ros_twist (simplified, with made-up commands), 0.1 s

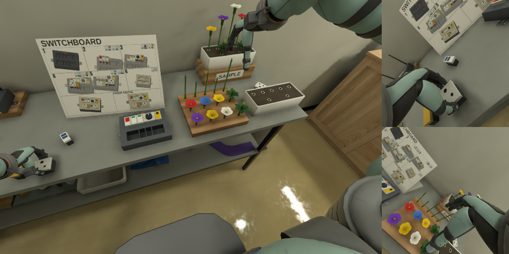R 487 -277 326, 0 0 -100, 100 0 0, 81, tips 13 -10 103, 18 89 104, 3 90 105. L 481 360 36, 0 0 -100, -100 -5 0, 40, tips 13 -13 104, 17 -65 105, 3 -66 105. Base. Camera 138 -24 552, 56 -21 -80, -30 -95 4

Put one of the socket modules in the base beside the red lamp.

right_twist: {linear: {x: 0.000, y: 0.000, z: 0.000}, angular: {x: 0.00, y: 0.00, z: 0.00}}
right_gripper: {position: 0.081}
right_thumb: {thumb_x: 0.000, thumb_y: 0.000, thumb_z: 0.000}
right_index: {index_x: 0.000, index_y: 0.000, index_z: 0.000}
right_middle: {middle_x: 0.000, middle_y: 0.000, middle_z: 0.000}
left_twist: {linear: {x: -0.001, y: 0.001, z: 0.085}, angular: {x: 0.00, y: 0.00, z: 0.00}}
left_gripper: {position: 0.025}
left_thumb: {thumb_x: 0.000, thumb_y: 0.000, thumb_z: 0.000}
left_index: {index_x: 0.000, index_y: 0.000, index_z: 0.000}
left_middle: {middle_x: 0.000, middle_y: 0.000, middle_z: 0.000}
cmd_vel: {linear: {x: 0.000, y: 0.000}, angular: {z: 0.00}}
